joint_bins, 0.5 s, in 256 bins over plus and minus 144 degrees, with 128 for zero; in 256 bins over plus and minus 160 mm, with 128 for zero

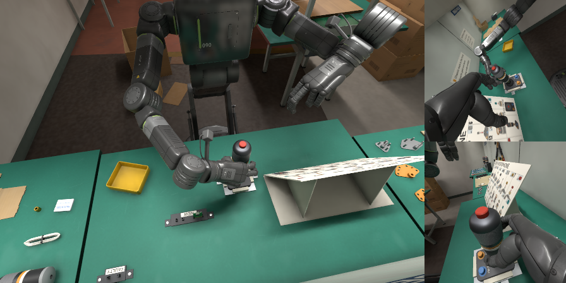R joints 68 14 -63 47 115 -78 -23, 520 3 137, -61 36 -70, 50 86 0, 65, tips 15 7 124, 24 86 126, 6 88 125, -9 40 64, -21 39 57. L joints 70 41 -33 97 94 -100 -24, 460 193 320, 0 0 -100, -27 96 0, 75, tips 15 -2 124, 23 -92 125, 6 -92 125, -10 -40 66, -22 -39 59. Torso joints 315. Base. Camera 854 -130 734, -59 7 -81, 16 99 -2

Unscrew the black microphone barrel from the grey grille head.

124 144 121 160 109 160 171 169 128 128 128 128 128 128 128 128 128 128 128 129 128 128 129 128 128 128 128 128 128 128 201 128 128 128 128 128 128 128 128 128 128 128 128 128 128 128 128 128 128 128
